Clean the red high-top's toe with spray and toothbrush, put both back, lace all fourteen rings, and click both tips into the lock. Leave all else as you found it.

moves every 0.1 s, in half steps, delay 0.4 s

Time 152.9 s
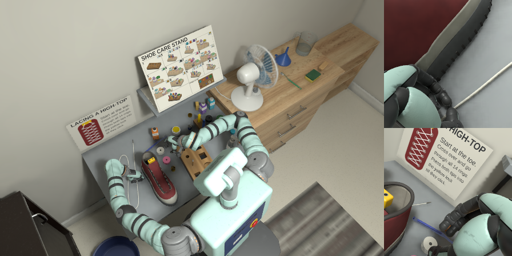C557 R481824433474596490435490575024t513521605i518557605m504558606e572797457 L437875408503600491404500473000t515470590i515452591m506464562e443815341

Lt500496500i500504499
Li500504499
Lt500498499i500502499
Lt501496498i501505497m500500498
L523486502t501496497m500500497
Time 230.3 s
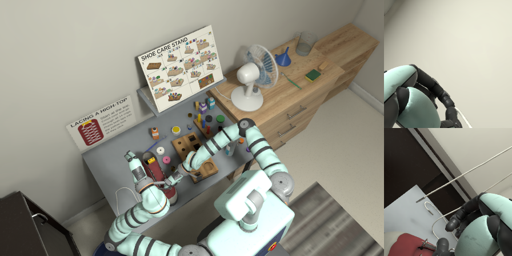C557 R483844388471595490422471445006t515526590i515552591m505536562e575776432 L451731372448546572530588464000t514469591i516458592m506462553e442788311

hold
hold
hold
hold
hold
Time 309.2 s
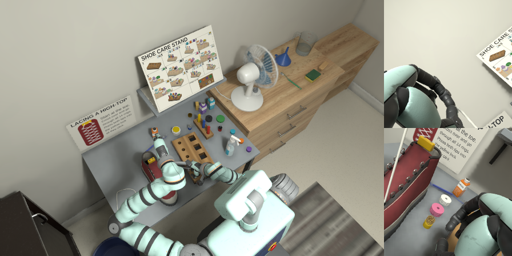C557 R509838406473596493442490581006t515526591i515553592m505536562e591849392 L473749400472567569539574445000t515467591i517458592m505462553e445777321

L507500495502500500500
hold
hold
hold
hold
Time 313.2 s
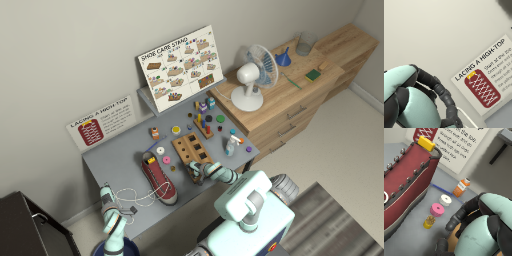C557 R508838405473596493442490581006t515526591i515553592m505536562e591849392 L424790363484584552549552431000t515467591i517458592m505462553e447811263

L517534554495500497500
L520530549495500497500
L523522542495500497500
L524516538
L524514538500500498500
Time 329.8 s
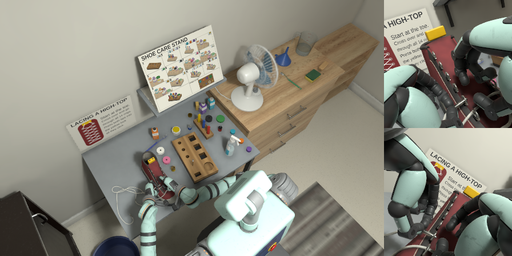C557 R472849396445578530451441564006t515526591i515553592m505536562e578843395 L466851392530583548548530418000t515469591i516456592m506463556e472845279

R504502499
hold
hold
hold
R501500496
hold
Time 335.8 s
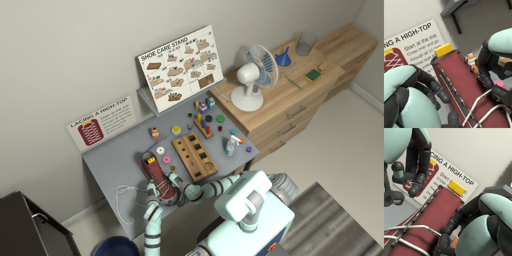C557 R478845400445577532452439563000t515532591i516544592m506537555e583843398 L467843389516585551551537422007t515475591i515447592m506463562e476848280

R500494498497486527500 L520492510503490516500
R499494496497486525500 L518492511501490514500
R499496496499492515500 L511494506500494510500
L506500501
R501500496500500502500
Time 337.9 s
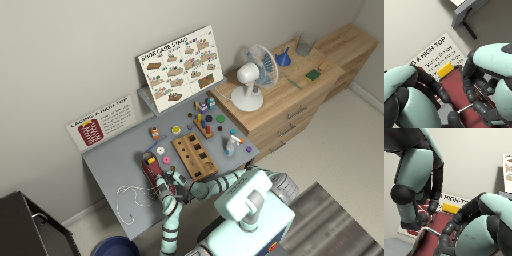C557 R476841400415550516467426559000t515532591i516544592m506537555e592842405 L473838394485584553552552432007t515475591i515447592m506463562e488853290

hold
hold
hold
Lt500497500i500503500
Lt500494500i501505500
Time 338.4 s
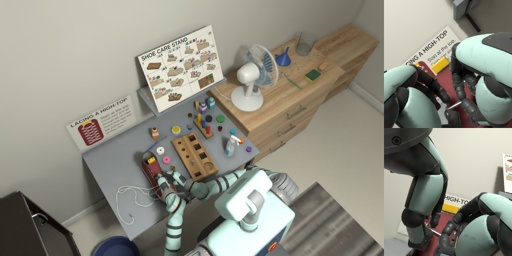C557 R476841400415550516467426559000t515532591i516544592m506537555e592842405 L473841396480584551556552435007t515475591i515447592m506463562e493855292

Li501505500
Li501506500
Lt500497500i500505500
Li500505499
Lt500497499i500501499
Lt500500499i500502499
Lt501498498i501504498m499500499
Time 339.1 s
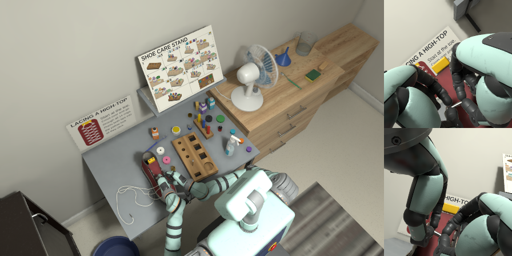C557 R476841400415550516467426559000t515532591i516544592m506537555e592842405 L473841396480584551556552435000t515469591i516453592m506463562e493855292

Lm500500497
Lt501497498i501505497
Lt500497499i500503499
Lt500499500i500501500m500500501
Lt500501500i500499500
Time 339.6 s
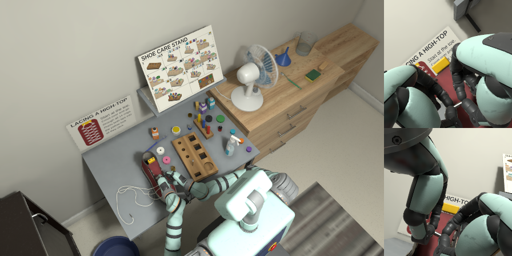C557 R476841400415550516467426559000t515532591i516544592m506537555e592842405 L473841396480584551556552435000t515468590i516455592m506463562e493855292

Lt500502500i500498500
Lt500503500i500497500m500500501
Lt500503500i500497500
Lt500505500i499493500
Lt500503500m500500501
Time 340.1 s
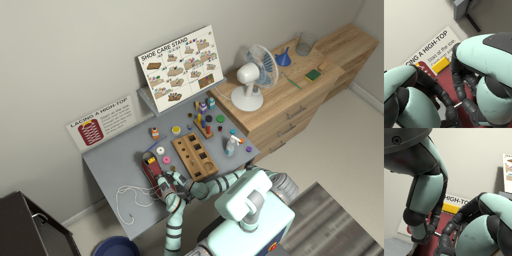C557 R476841400415550516467426559000t515532591i516544592m506537555e592842405 L473841396480584551556552435000t515468591i516455592m506463560e493855292

hold
Lt500501500
Li500500499
L504500497
L504498497
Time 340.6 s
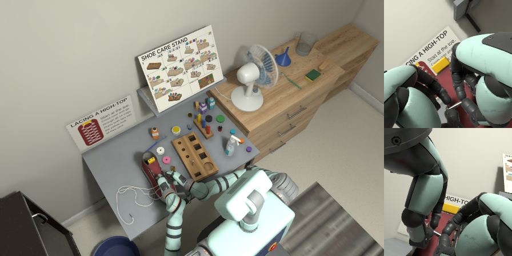C557 R476841400415550516467426559000t515532591i516544592m506537555e592842405 L473841396480584551556552435005t515473590i515448592m506463561e493855292

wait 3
Lt500495500i500504500
hold
Li500505500
Lt500497500i501505500
Lt500498500i501505500
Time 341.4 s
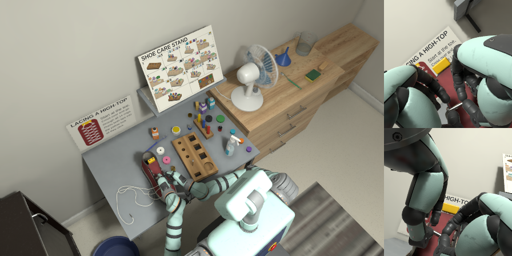C557 R476841400415550516467426559000t515532591i516544592m506537555e592842405 L473841396480584551556552435006t515474590i515447591m506463562e493855293

Lt500498500i501505500
Lt500497500i500504500
Lt500501500i500501500
Lt500498498i500502498
Lt501497497i501504497m500500497
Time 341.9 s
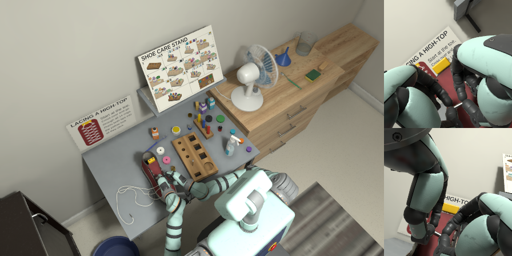C557 R476841400415550516467426559000t515532591i516544592m506537555e592842405 L473841396480584551556552435000t515469591i516454592m506463562e493855293

hold
Lt501496498
Lm500500497
hold
Lm500500497
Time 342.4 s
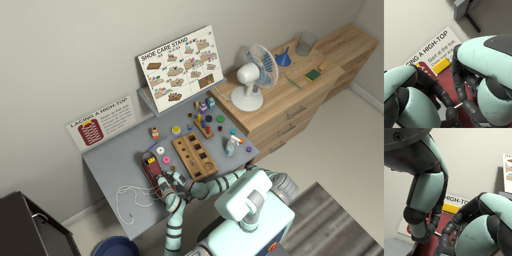C557 R476841400415550516467426559000t515532591i516544592m506537555e592842405 L473841396480584551556552435000t515469590i516455592m506463561e493855293

Rt501502499i501497498
Rt500501500i500499500
Rt500499500i500501500 Lm500499498
Rt500498500i500502500
Rt500497500i500503500
Rt500496500i499504500
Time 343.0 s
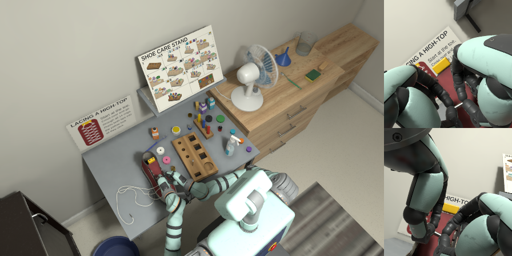C557 R476841400415550516467426559000t515532591i516544592m506537555e592842405 L473841396480584551556552435000t515469590i516456592m506463556e493855293

Rt500494500i499508500m500499503
Rt500496499i499507499m500500505
Rm500500505
Rm500500505
R507506503500498502500 L500504500498500498500
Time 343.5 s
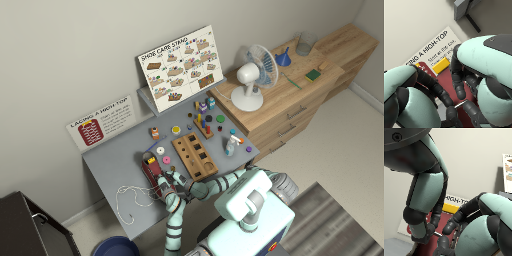C557 R476841400415550516467426559000t515529591i516547592m506537555e592842405 L473841396480584551556552435000t515469590i516456592m506462554e493855293

R513512514501494506500 L497512505495502493500
R515518524502490510500i500499500 L496522513488504488500
R511524526503488514500e509482525 L491528518482506483500e470482545
R508522519502488512500e501486518 L492524514485506485500
R505512507t500501500e494492509 L497512505
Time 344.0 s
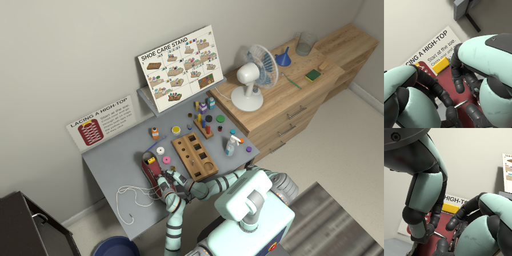C557 R476841400415550516467426559007t515525590i515554592m506537561e593842405 L473841396481584550556551435000t515469590i516456592m506462554e493855293

R504502497500498502500e487494505
L504498497500500500500
R501500496
hold
L502502498
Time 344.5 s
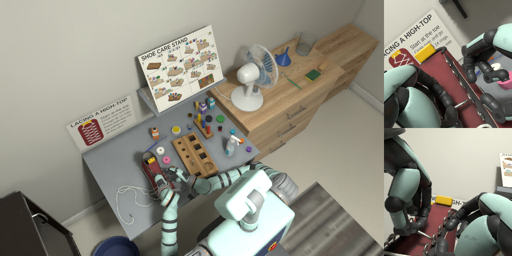C557 R478846406410542508469422555007t515525590i515553592m506536562e598840409 L471847400493591541559537428000t515469590i516456592m506462554e490853298

L502502498505502503500
R502500498500500498500 L504500497510506510500
R502500498498500498500 L505500495515508515500
R503498495498500498500 L505502495517508515500
R501502496498500498500 L508504498514506511500
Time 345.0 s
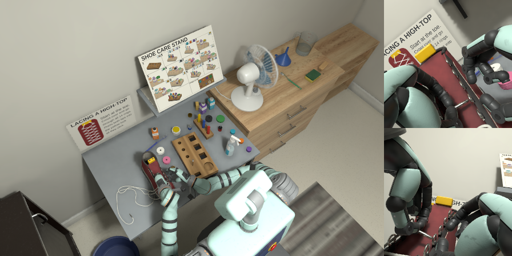C557 R478846405409541508469422555006t515526590i515553592m506536562e598840409 L471847400493591541559537428000t515469590i516456592m506462554e490853298

R498506500498500498500 L509504504
R498506500 L510504508
R498506498500500498500 L512504508
R498508498 L513504506
R496508499498498498500 L513504506
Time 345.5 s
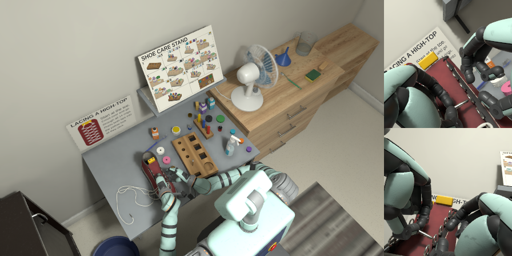C557 R478846405410543507468424556006t515526590i515553592m506536562e598840409 L471846400486584552550552430000t515469590i516456592m506462554e488853291

L509502504
hold
R502500498 L504502497
hold
hold
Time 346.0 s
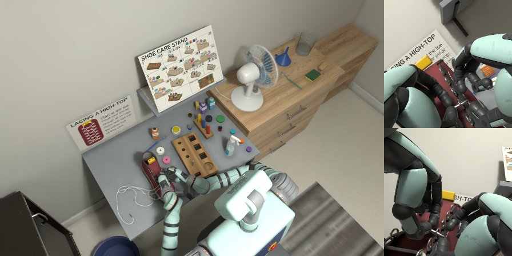C557 R477848406411544506467425557006t515526590i515553592m506536562e596840409 L474847402485584553549552431000t515469590i516456592m506462554e490854293

hold
hold
R501500496
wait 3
Rt500504500i501495500
hold
Ri501495500
Rt500503500i500495500
Ri500495500
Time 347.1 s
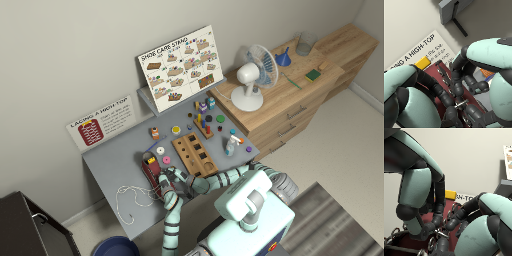C557 R477848406411545506466425557006t515526590i515553592m506536562e596839409 L474847403485584553549552431000t515469590i516456592m506462554e490854293

Rt499503500i500495500
Rt499503500i500499500
Rt500500499i500499499
Rt501502498i501497497m500500498
Rt501502498i501496497m500500497
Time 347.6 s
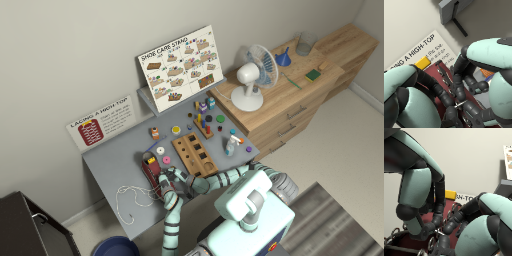C557 R477848406411545506466425557000t515531590i516545592m506537562e596839409 L474847403485584553549552431000t515469590i516456592m506462554e490854293

Rt501503498i501496498
Rt500503499m500500497
Rt500501499i500498499m500500497
hold
hold
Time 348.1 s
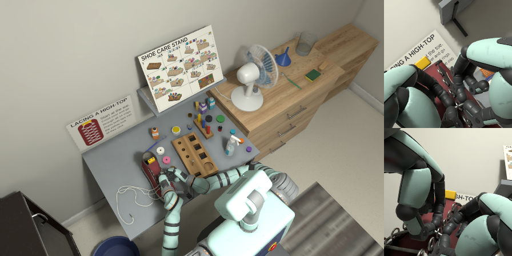C557 R477848406411545506466425557000t515532590i516544591m506537560e596839409 L474847403485584553549552431000t515469590i516456592m506462554e490854293

Lt500498499i500502499
Lt501500500i500501500
Lt500501500i500499500
Lt500502500i500498500
Lt500503500i500497500
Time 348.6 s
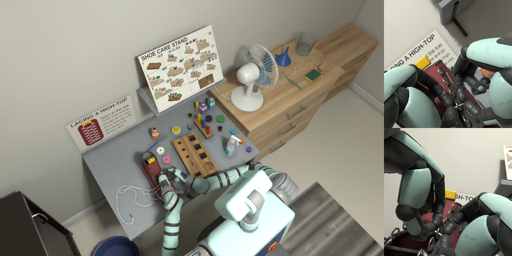C557 R477848406411545506466425557000t515531590i516544591m506537557e596839409 L474847403485584553549552431000t515469590i516456592m506462554e490854293

Lt500503500i500496500
Lt500504500i499493500m500501503
Lm500500505
hold
Lm499500505
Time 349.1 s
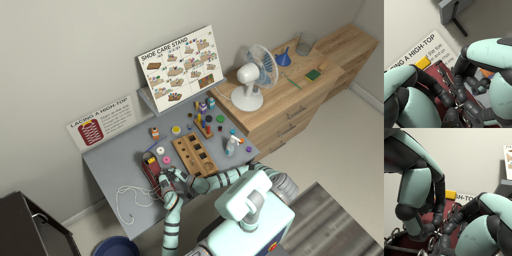C557 R477848406411545506466425557000t515531590i516544591m506537557e596839409 L474847403485584553549552431001t515471591i516454592m506462554e490854293

R506498499503504495500 L503498495
R511498502510510488500 L502494491
R513500506511512486500 L501490485
R511500504508508490500 L499486482m500500501
R509500502505506493500 L496484480
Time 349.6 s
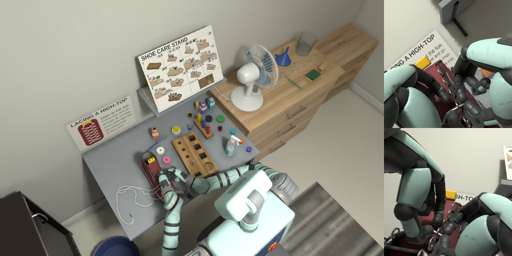C557 R477848406411545506466425557000t515531590i516544591m506537557e596839409 L474847403486584553549552431007t515474590i515447592m505463560e490854293

R509500502505506493500 L496484478
L499488484
R504502499 L500496492e478490512
hold
hold
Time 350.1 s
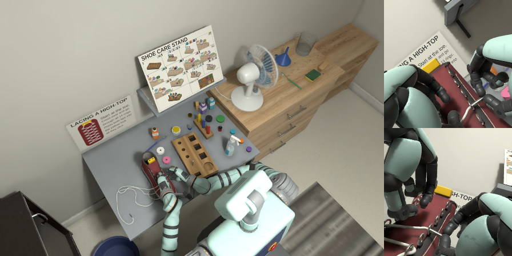C557 R479848408417553517463425555000t515531590i516544591m506537557e597839409 L473843399486584553549552431007t515475590i515447592m505463562e490854291

hold
R508496511
R512492522e496480523 L504500497
R516494519e498480521
R516498509502502500500e496488513
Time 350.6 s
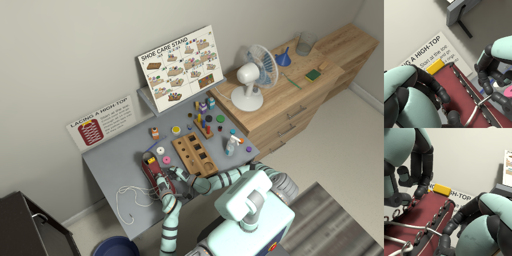C557 R480848408418554518463425554000t515531590i516544591m506537557e597839409 L473842397485584553549552431007t515475590i515447592m505463562e488853290

R515498501505506493500
R513498495510510488500 L502502500500502500500
R509494492511514486500 L506496501506508491500
R504492491509514486500 L511494502511514482500
R502492491510514488500 L511494504512516479500
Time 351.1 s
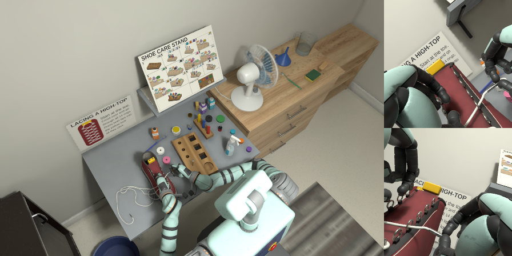C557 R483847413419554520463425554000t515531590i516544591m506537557e600837412 L473842397485584553549552431007t515475590i515447592m505463562e488853290

R503492493510514488500 L511494506514516479500
R503492493510514488500 L512494508514518477500
R502490491511516486500 L514494509514518477500
R504490491513518483500 L515500513512516479500
R504488491513520483500 L514506520512516479500
